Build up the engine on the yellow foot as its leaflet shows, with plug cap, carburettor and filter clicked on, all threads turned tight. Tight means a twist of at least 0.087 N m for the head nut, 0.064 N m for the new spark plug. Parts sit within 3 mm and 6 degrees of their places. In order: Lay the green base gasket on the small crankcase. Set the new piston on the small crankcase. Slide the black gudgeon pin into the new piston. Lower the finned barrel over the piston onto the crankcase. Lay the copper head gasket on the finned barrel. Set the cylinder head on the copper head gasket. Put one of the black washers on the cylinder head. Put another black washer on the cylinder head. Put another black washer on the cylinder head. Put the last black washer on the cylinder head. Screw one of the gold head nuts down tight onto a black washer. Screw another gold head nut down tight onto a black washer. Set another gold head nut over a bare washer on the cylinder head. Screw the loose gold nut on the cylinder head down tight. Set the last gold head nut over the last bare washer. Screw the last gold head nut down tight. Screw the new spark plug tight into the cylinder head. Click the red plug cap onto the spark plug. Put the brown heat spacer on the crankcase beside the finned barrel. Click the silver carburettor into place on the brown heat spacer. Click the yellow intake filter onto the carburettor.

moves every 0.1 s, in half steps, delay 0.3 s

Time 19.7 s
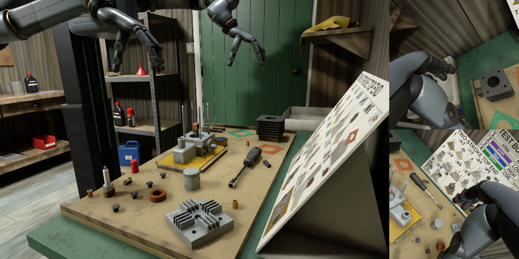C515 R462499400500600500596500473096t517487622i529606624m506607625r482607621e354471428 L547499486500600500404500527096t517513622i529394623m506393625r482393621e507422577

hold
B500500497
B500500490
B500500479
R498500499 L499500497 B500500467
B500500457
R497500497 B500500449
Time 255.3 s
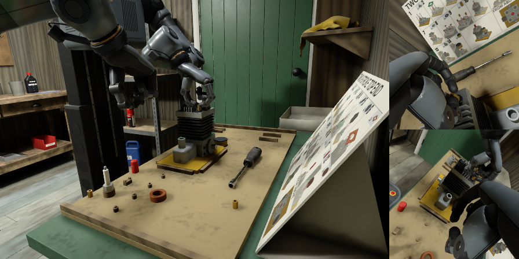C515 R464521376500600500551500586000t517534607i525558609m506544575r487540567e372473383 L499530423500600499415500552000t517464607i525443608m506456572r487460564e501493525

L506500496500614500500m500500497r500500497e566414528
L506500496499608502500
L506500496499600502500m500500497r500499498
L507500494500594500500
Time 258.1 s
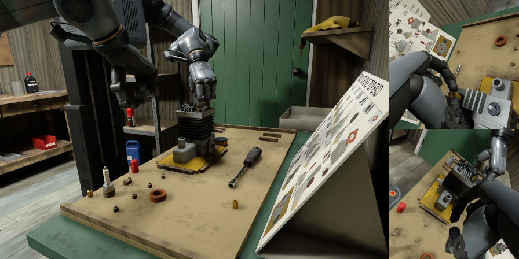C515 R464520377500600500551500586000t517534607i525558609m506544575r487540567e372473383 L500530424499600501462499592001t518466607i525441609m506456566r487459559e514480536

L496500500502384496500t501499499i500503499m500499500r500500499
L497500497502458496500t501496498i500505498m500500497r500500497
L501500498501552498500t501493497i499507497
L506500501500604500500t501494497m500500497r500500497e574460578
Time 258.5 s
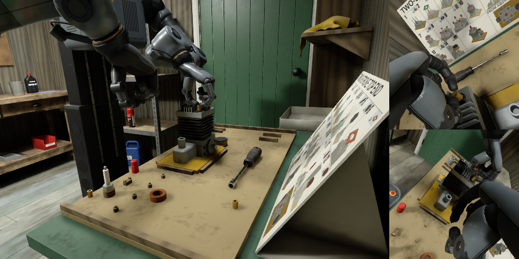C515 R464520377500600500551500586000t517534607i525558609m506544575r487540567e372473383 L500530425499600499404499530000t517465608i525440609m506456575r487460567e499494523

L505500502500618500500t501493497m500500497r500500497
L506500501500620500500m500500497r500500497
L503500497500620500500i500506497m500500497r500500497e566426552
L502500496499614502500m500500497r500500497
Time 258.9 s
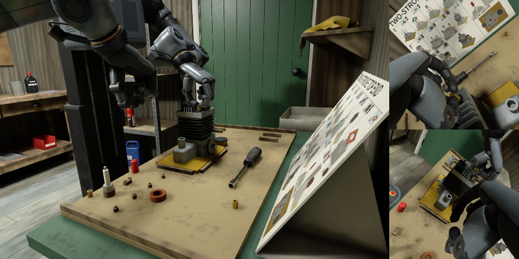C515 R464520377500600500551500586000t517534607i525558609m506544575r487540567e372473383 L500530424500600500422500563000t518464607i525443608m506456571r487460563e502492526

L502500496499608502500
L502500496499602502500m500500497r500499498
L502500495499594502500
L502500495502588501500
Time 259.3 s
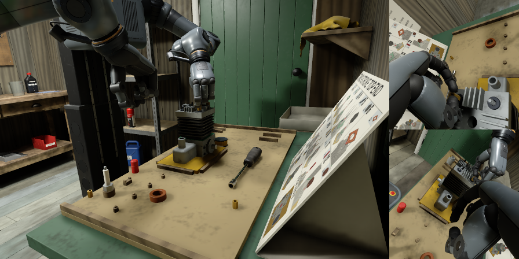C515 R464520377500600500551500586000t517534607i525558609m506544575r487540567e372473383 L500530424501600501507499600000t517463607i525442608m506456567r487460559e519472536

L501500494502592501500m500499498r500499499
L498500495499598502500
L496500494499604502500
L495500496502612501500
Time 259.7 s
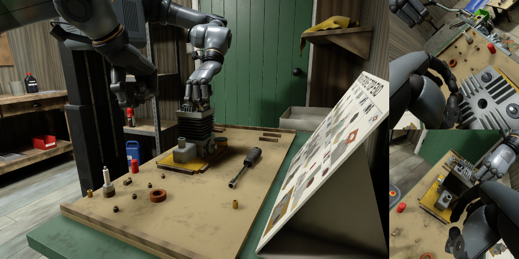C515 R464520377500600500551500586000t517534607i525558609m506544575r487540567e372473383 L500530423501600501562499579000t517463607i525442608m506456565r487459558e523461528

L493500497502618501500t501497498i500504498
L493500497502620501500t500499500i500501500
L493498497502576501500t500501500i500499500
L495498498502484501500t499502500i500498500e506496507
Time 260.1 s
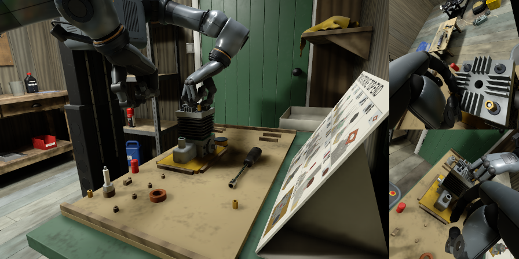C515 R464520377500600500551501586000t517534607i525558609m506544575r487540567e372473383 L499530423501600499600499501000t517463607i525442608m506455563r487458557e517461505

L499500502503412499500t500501500
L506500505500386500500
L504498506499402502500e538506594
L499498502498448504500
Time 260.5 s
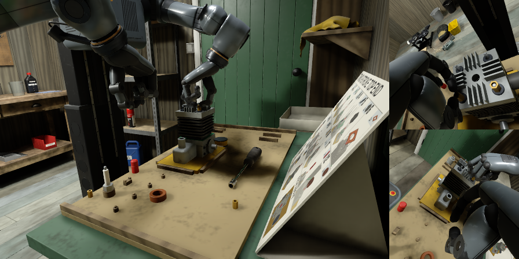C515 R464521376500600500551500586000t517534607i525558609m506544575r487540567e372473383 L499530422501600500599499489001t517465607i525441608m506455563r487458557e513460498

L495500498499484502500t500501500m500501502r500501502
Lm500501505r500501505
L499500497t500501500m500500506r500501505
L502500501500482500500m500500505
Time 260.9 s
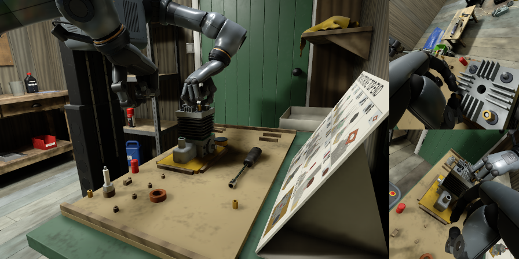C515 R464520377500600500551500586000t517534607i525558609m506544575r487540567e372473383 L499530423500600500590500543001t517466607i525441608m506455564r487458557e521461516

L505500502500444500500
L505502502501414498500
L501500503498406499500m500500501r500500502e506512569
L499498502497410501500m500500502r500501503e492538565
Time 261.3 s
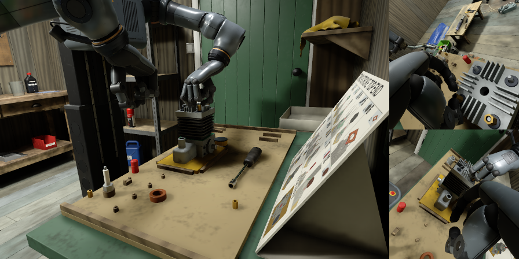C515 R464521377500600500551500586000t517534607i525558609m506544575r487540567e372473383 L500530422500600500585499552002t517467607i525441608m506456570r487459562e521461517

L498500504497410501500m500500503r500501503
L501500503498406499500m500500503r500500502
L501500503498400499500
L499500502499392497500r500500501
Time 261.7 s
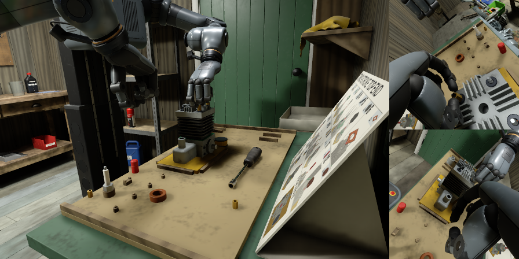C515 R464520377500600500551500586000t517534607i525558609m506544575r487540567e372473383 L500530423500600501534499594002t517467607i525441608m506456572r487460565e522464531

L498500504499384497500t500498501i500502501m500500501
L498500504499380497500t500495501i500504501
L499500502501378498500i500505500e428562427
L499502502501378498500t500500499i500501499
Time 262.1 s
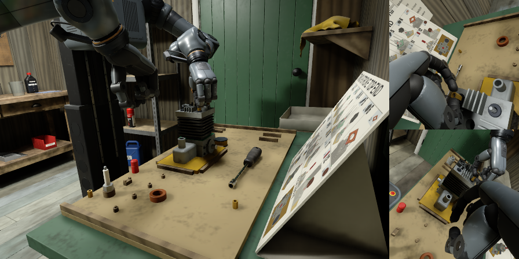C515 R464520377500600500551500586000t517534607i525558609m506544575r487540567e372473383 L500530424499600500460500592002t517467607i525441608m506456574r487460566e514480536

L498502504502390496500t502497497i500503497m500500499r500500499
L499502502503468497500t502494496i500505496m500500497r500500497e478510470
L501500498503558499500t502493497i500506497
L504502500501608498500m500500497r500500497e574460578
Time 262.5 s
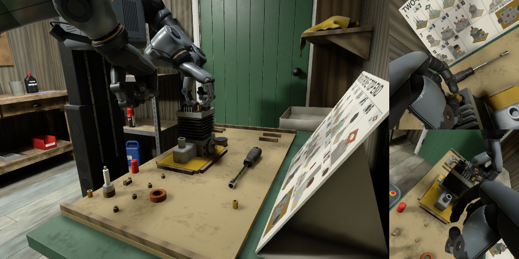C515 R464520377500600500551500586000t517534607i525558609m506544575r487540567e372473383 L500530424499600498402500519000t517465607i525443608m506456575r487460566e494496518

L506502501500620500500m500500497r500500497
L504502500502620501500m500500497r500500497
L503504497500620500500m500500497r500500497e566422548
L502504496500616500500
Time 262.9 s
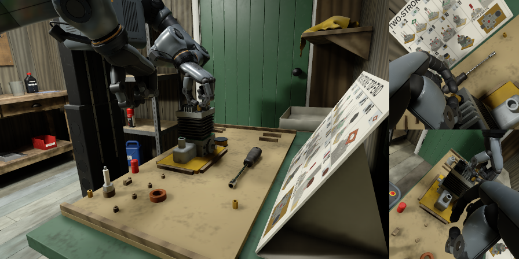C515 R464520377500600500551500586000t517534607i525558609m506544575r487540567e372473383 L500530424500600499431500573000t517464607i525443609m506456571r487460562e506489530

L503502497499608502500m500500497r500499497
L503502497499600502500
L502502495500594500500m500500497
L502502495500590500500m500500497r500499499
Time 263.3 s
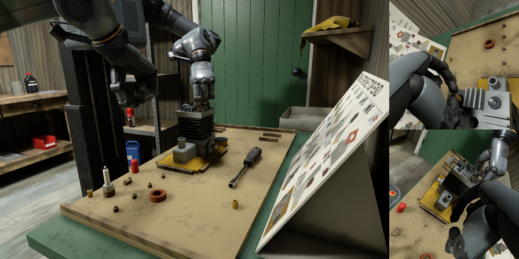C515 R464520377500600500551500586000t517534607i525558609m506544575r487540567e372473383 L500530423500600500499500600000t517464607i525443609m506456568r487460559e517476536

L502502495500592500500
L501502494502598501500
L498502495502606501500
L495502496501614503500
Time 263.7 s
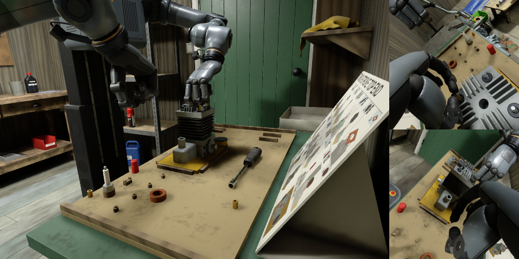C515 R464520377500600500551500586000t517534607i525558609m506544575r487540567e372473383 L500530423501600500563499578000t518464607i525443609m506456564r487458557e524460528

L495502498501618503500t500497499i500503498
L495502498502620501500t500501500i500501500
L495500498i500499500
L497500497500480500500t500502500i500498500e509498513
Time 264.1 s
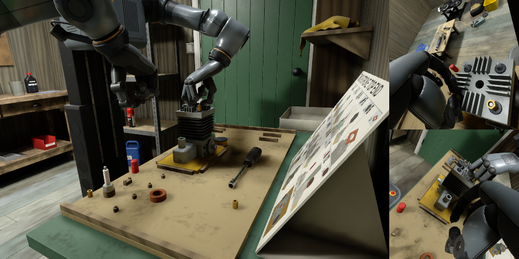C515 R464520377500600500551501586000t517534607i525558609m506544575r487540567e372473383 L499530423501600500600499510000t518464607i525443609m506456563r487458557e519461510

L504500502500416500500
L508498506500394500500
L506498505499390502500e543502603
L504500502499390502500i500499500m500500503r500501502
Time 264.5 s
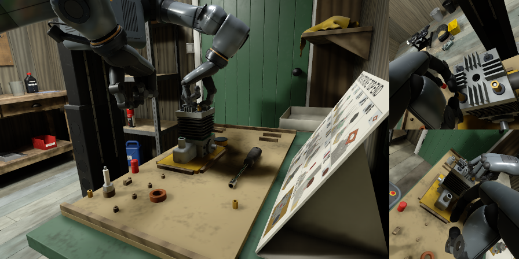C515 R464521376500600500551500586000t517534607i525558609m506544575r487540567e372473383 L499530422501600500600499498001t518466607i525442609m506456563r487458557e516460503

L500500500500394500500r500501503
L500500500498404499500e512504576
L499500502497412501500m500501502r500500502e494536566
L500500504497412501500t500500501m500501505r500501504
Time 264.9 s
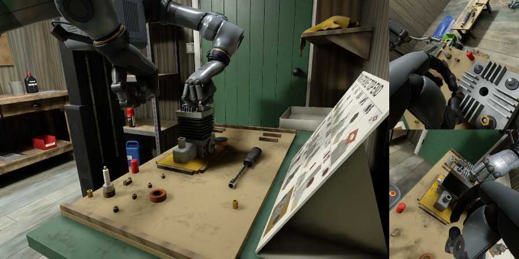C515 R464520377500600500551500586000t517534607i525558609m506544575r487540567e372473383 L500530423501600501577499564002t518466607i525440609m506456565r487459558e522460519

L500498504497408501500m500500508r500501507
L499498502498402499500t500496501i500505500
L497502501499396497500
L499502502499390497500t499496500i500499500
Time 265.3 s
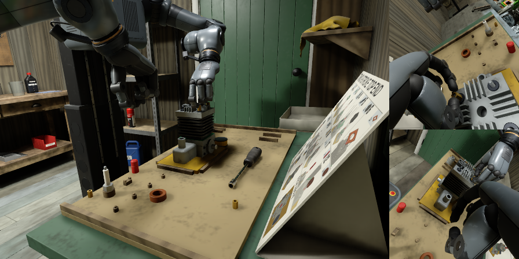C515 R464520377500600500551500586000t517534607i525558609m506544575r487540567e372473383 L500530423500600501521499598001t518467607i525440609m506457570r487460562e522465532

L501502503499390497500t500499499i500501499
L501502503499444497500t501497498i500503498m500500498r500500498
L501500498499532497500t501498498m500500497r500500497
L503502497501590498500t501497498i500505498m500500497r500500497
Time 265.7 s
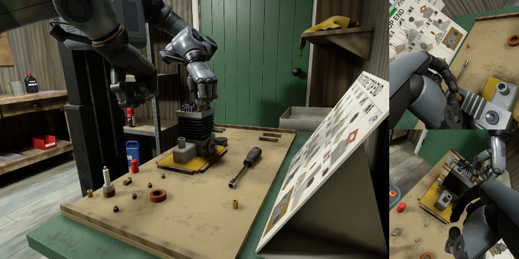C515 R464520377500600500551500586000t517534607i525558609m506544575r487540567e372473383 L500530424499600500439499579000t517464608i525442609m506456574r487460567e509486532

L503500497500608500500t501496498m500500497r500500497e559420520
L502500496500606500500t501495498i500505498m500500497r500500497
L502500496500598500500m500500497r500500497
L502502496500592500500t501494498i500506497m500500497r500500497
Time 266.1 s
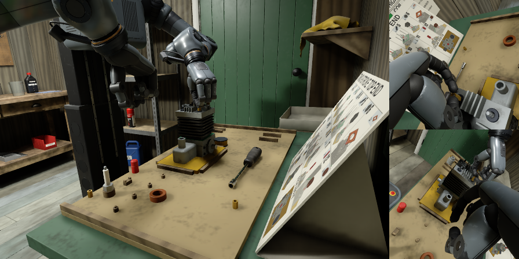C515 R464520377500600500551500586000t517534607i525558609m506544575r487540567e372473383 L500530423500600500472500596000t517464607i525443608m506456571r487460564e512482535

L502502495500588500500t501493498m500500497
L502502495502588501500i500507497m500500497r500499498
L501502494502596501500
L498500495501604503500i500507496m500499498r500499498
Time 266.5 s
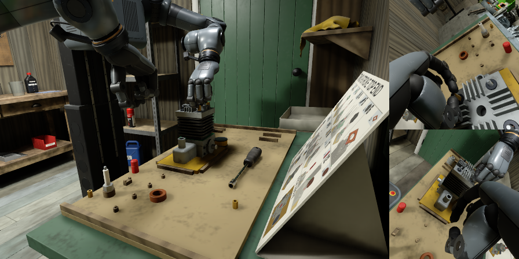C515 R464520377500600500551500586000t517534607i525558609m506544575r487540567e372473383 L500530423501600500542500591000t517464607i525443609m506456567r487460560e523464532

L496500494501608503500
L495502496501612503500t500494498r500499499
L495502498500612500500t500498499i500503498
L494500499502608501500t500501500i500500501m500501501r500500501
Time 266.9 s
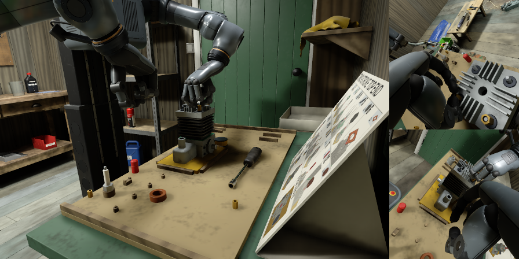C515 R464520377500600500551500586000t517534607i525558609m506544575r487540567e372473383 L500530423501600500595499532000t518463607i525443609m506455564r487459557e520460513

L495500498502544501500i500499500r500501501e475490453
L497500497502454501500t500502500i500498500
L504500502501398498500i500498500
L506498505500382500500i500498500e550506611
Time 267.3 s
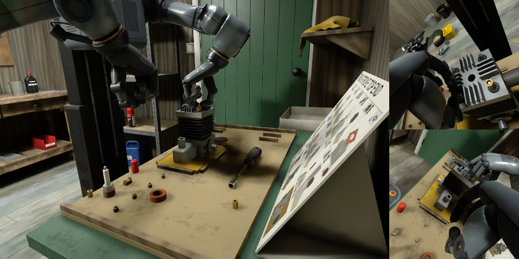C515 R464520377500600500551500586000t517534607i525558609m506544575r487540567e372473383 L499530422500600499595500468000t518465607i525443610m506456564r487458558e512460497

L506498505499388502500t500501500e540496604
L501500503497396501500m500500504r500501503
L498500499498402499500r500501504
L497500501499410502500r500500503e504520568
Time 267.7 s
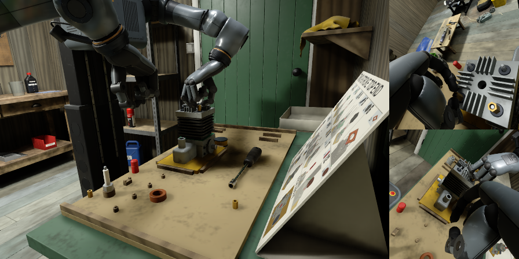C515 R464520377500600500551500586000t517534607i525558609m506544575r487540567e372473383 L500530423501600501593499538001t518466607i525440609m506456565r487459558e519460511

L499500502497414501500m500500503r500500503
L500500504497412501500m500500504r500500504e478562552
L498498504498406499500m500500504
L498500504498400499500t500498501i500503500m500500504r500500503
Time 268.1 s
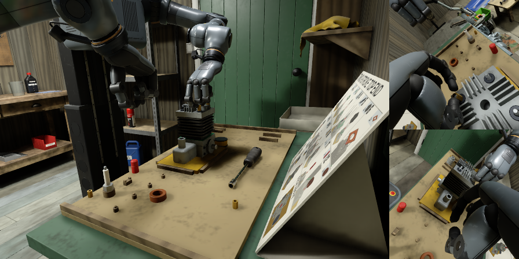C515 R464521377500600500551500586000t517534607i525558609m506544575r487540567e372473383 L500530423500600501539499592002t517467607i525440609m506456569r487460562e523462531

L497500501499392497500t500496501i500505500
L499502502499384497500t500496500i500501499
L501502503499378497500t500496500e433576445
L498500504499386497500t501500499i500503499
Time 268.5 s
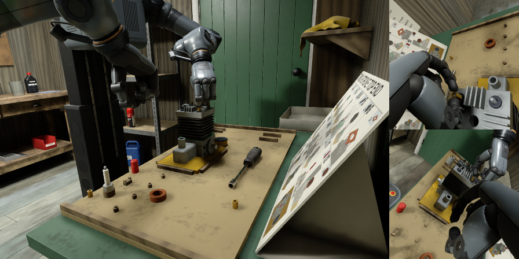C515 R464520377500600500551500586000t517534607i525558609m506544575r487540567e372473383 L500530424499600501478499598001t517466608i525441609m506456574r487460566e517475536

L499500502502428496500t501497498i500506498m500500498r500500498
Lt501494496i499509496m500500497r500500497
L500502500501494498500t501493497m500500497r500500497
Lm500500497r500500497
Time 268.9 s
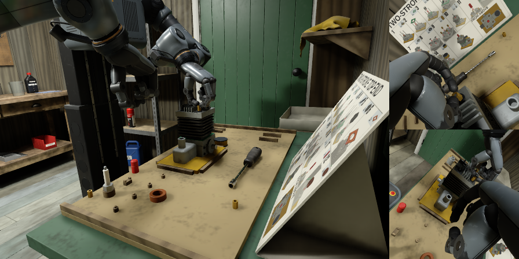C515 R464520377500600500551500586000t517534607i525558609m506544575r487540567e372473383 L500530424499600499414500551000t517464608i525442609m506456575r487460566e504491527

Lt502493497m500500497r500500497
L500502500503504499500t502491496i499510495m500500497r500500497
L500502500500520500500t504483491i499516490m500500497r500500497
L503502499500538500500t505477485i498522483m500500497r500499498
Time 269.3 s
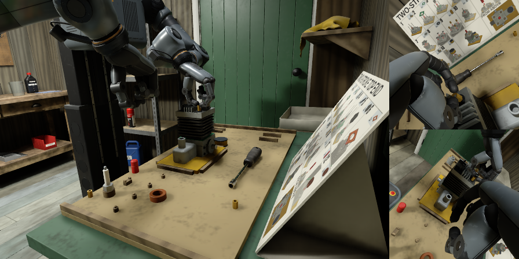C515 R464520377500600500551500586000t517534607i525558609m506544575r487540567e372473383 L500530424500600499411500546000t517464607i525443609m506456571r487460562e501492524

L503504499500548500500t506476485m500500497r500499498e533474533
L503502499500550500500i498523483m500500497r500499498
L503502499500550500500r500499498
L503504499500550500500m500499498
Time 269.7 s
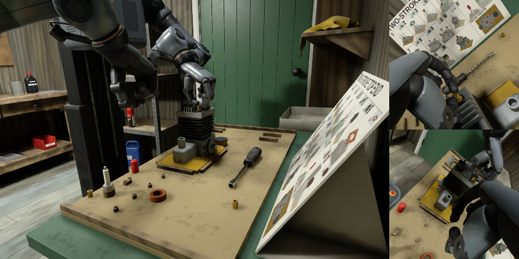C515 R464520377500600500551500586000t517534607i525558609m506544575r487540567e372473383 L500530424500600499421501562000t515464607i525443609m506456567r487459559e504491527

L503504499500550500500t508476484r500499499
L503504499502550501500
L503504499502550501500
L503504499500550500500e529458509
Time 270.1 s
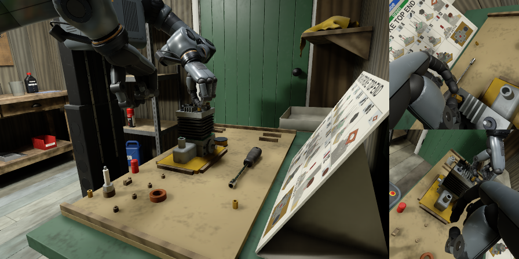C515 R464520377500600500551500586000t517534607i525558609m506544575r487540567e372473383 L500530423500600499448501586000t515464608i525444609m506455564r487458557e510485533

L501504498500550500500
L501504498500550500500
L501504498500550500500
L499504497500550500500
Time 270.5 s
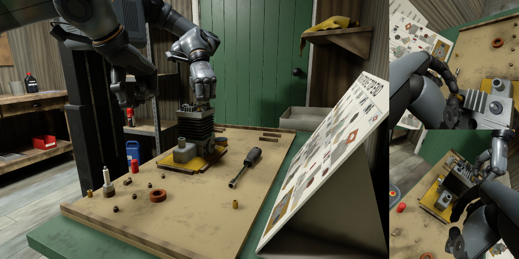C515 R464520377500600500551500586000t517534607i525558609m506544575r487540567e372473383 L500530423500600499483501598000t516464608i525444610m506455563r486457556e516477536

L498504499500550500500
L498504499500550500500
L496506498502550501500
L496506498503550499500
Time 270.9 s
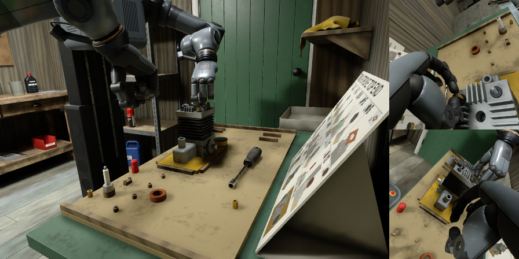C515 R464520377500600500551500586000t517534607i525558609m506544575r487540567e372473383 L500530423500600499519501598000t518465608i525444610m506455563r486457556e521468535

L497506501500550500500
L497504501500550500500
L496504500502550501500
L496504500502552501500
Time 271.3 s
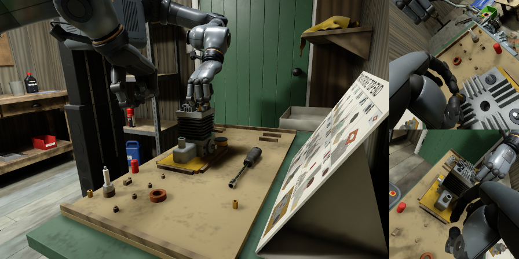C515 R464520377500600500551500586000t517534607i525558609m506544575r487540567e372473383 L500530423501600500553500585000t519464608i525444610m506455563r486457556e524460529

L496504500500552500500
L496504500500548500500
L496504500500538500500
L495504502500526500500
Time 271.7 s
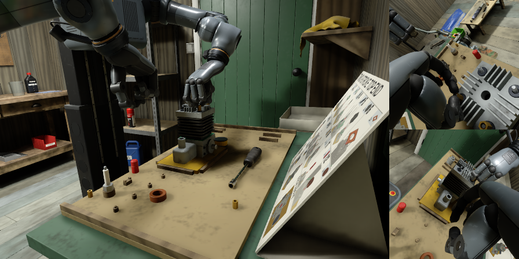C515 R464520377500600500551500586000t517534607i525558609m506544575r487540567e372473383 L500530422500600500582500557000t519464607i525444610m506455563r486457556e522460520

L495504502500520500500
L500500500500492500500
hold
hold
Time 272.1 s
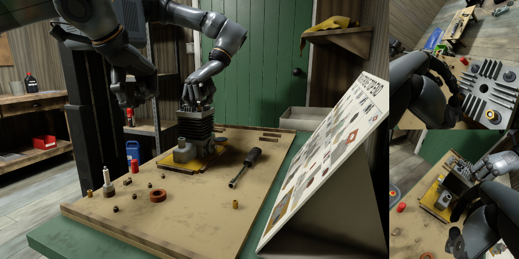C515 R464521377500600500551500586000t517534607i525558609m506544575r487540567e372473383 L500530422500600499592500540000t519464607i525444610m506455563r486457556e521460515

L500500500500502500500
Li498523481
Lt501487493i499513491
Lt499500500i500501500
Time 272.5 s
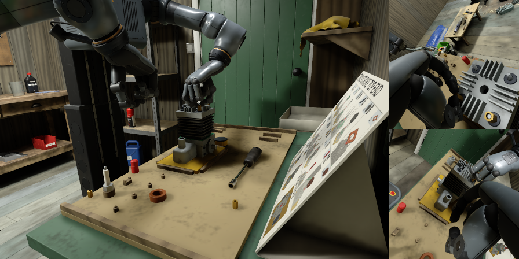C515 R464520377500600500551500586000t517534607i525558609m506544575r487540567e372473383 L500530422500600499589500545000t518464608i525444610m506455563r486457556e521461516

Lt500501500i500499500
Lt500502500i500498500
Lt500503500i500497500
Lt500503500i500497500
Li500497500m500500501r500500501
Li500498499m500501505r500501505
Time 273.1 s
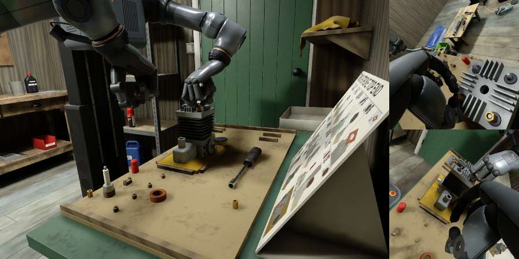C515 R464520377500600500551500586000t517534607i525558609m506544575r487540567e372473383 L500530422500600499590500544001t518466608i525442610m506455563r486457556e521461516

Li500500499m500500506r500503506
Lm500500506r500502507
Lm500500506r500501505
Lm500501505
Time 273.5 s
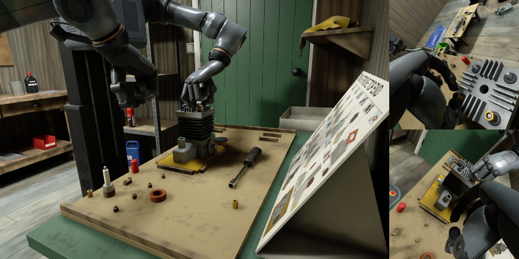C515 R464520377500600500551500586000t517534607i525558609m506544575r487540567e372473383 L500530422500600499590500544004t518468608i525439609m506456567r487458560e521461516

Lr500500502
Lt499500500
Lm500500501
R496504500500506500500t500495500i501506500 L503496503
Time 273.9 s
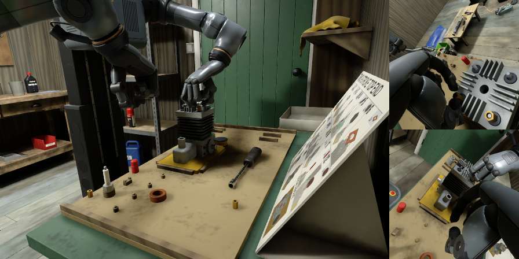C515 R464520377500600500551500586000t517534607i525558609m506544575r487540567e372473383 L500530422500600499590500544003t518468608i525440609m506456574r487460566e521461516

R489510499500516500500 L506488507500498500500
R475520497500530500500 L518476524500494500500
R461532493500548500500 L534464546500488500500
R454542485500562500500 L552456568500480500500e523468579
R453546478500570500500 L565454583500474500500e519462597
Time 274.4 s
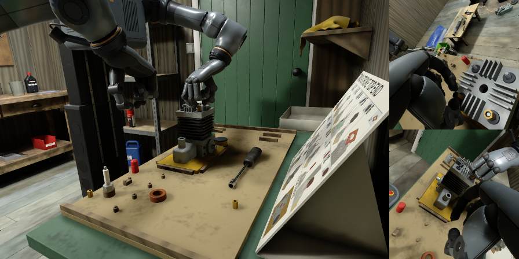C515 R463522377500600500555500583005t517531607i525562609m506544575r487540567e370473384 L500529423500600499589500545003t517468607i525440609m506456575r487460567e522460517

R455548473498572499500 L574458589502470501500e511462602
R459550470498572499500 L578460589502470501500e501462604
R460554473500572500500 L579458587501470503500e493460596
R462556478500572500500e460534568 L577458586501470503500
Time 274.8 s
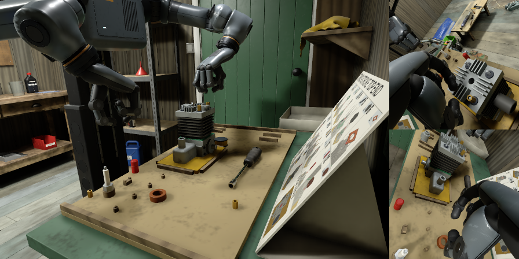C515 R454530373499600500585500553008t517530607i525564609m506544575r487540567e355473392 L511520436501600499582500557003t517468607i525440609m506456575r487460567e526454534

R462558487498572499500e471552583 L575458585502470501500
R461562498497572501500e482566602 L574462584503472499500
R462562507497572501500e499576618 L561466570500476500500
R465564515497572501500e515580635 L544476549500482500500
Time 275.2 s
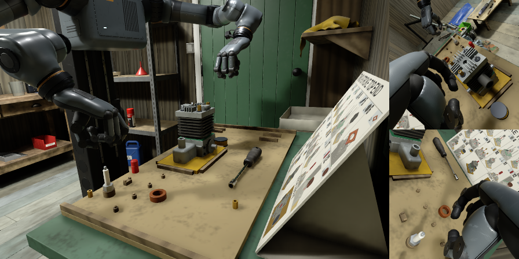C515 R446541368500600501600500502008t517530607i525564609m506544575r487540567e344476404 L528511455500600499567501574003t517468607i525440609m506456575r487460567e525445555

R466562522499570502500e534576641 L525488527502490501500
R469558525499568502500e550564640
R477548522499558502500 L503500499
R485536519499542502500
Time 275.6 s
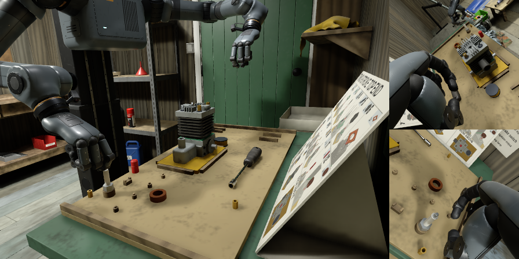C515 R437554368500600500587500451008t517530607i525564609m506544575r487540567e343491428 L540504470500600499553500585003t517468607i525440609m506456575r487460567e520438568

R492520512499524502500 L500500500
R498510505
hold
hold
